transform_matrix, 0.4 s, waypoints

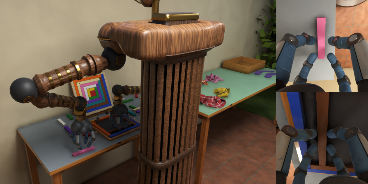R 352 3 830, -9 0 -100, 69 -72 -6, 43, tips 0 -32 178, 31 1 179, 0 31 178, -31 -1 178. L 274 354 863, 0 0 -100, -78 -63 0, 47, tips 0 34 179, 34 0 179, 0 -33 179, -34 0 179. Base. Camera -905 949 1715, 70 -62 -36, -66 -75 1
right matrix: 0.715 0.694 -0.089 0.352 0.696 -0.718 -0.003 0.003 -0.066 -0.060 -0.996 0.830; gripper: 0.043; thumb: 0.000 -0.032 0.178; index: 0.031 0.001 0.179; middle: 0.000 0.031 0.178; ring: -0.031 -0.001 0.178
left matrix: 0.630 -0.777 0.001 0.274 -0.777 -0.630 -0.002 0.354 0.003 0.001 -1.000 0.863; gripper: 0.047; thumb: 0.000 0.034 0.179; index: 0.034 0.000 0.179; middle: 0.000 -0.033 0.179; ring: -0.034 0.000 0.179
base: 0.000 0.000 0.000

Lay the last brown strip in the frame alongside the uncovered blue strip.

right matrix: 0.694 0.676 -0.248 0.326 0.697 -0.717 -0.002 0.004 -0.180 -0.172 -0.969 0.835; gripper: 0.045; thumb: 0.000 -0.033 0.179; index: 0.033 0.000 0.179; middle: 0.000 0.032 0.178; ring: -0.032 0.000 0.178
left matrix: 0.630 -0.777 0.001 0.275 -0.777 -0.630 -0.003 0.354 0.002 0.001 -1.000 0.862
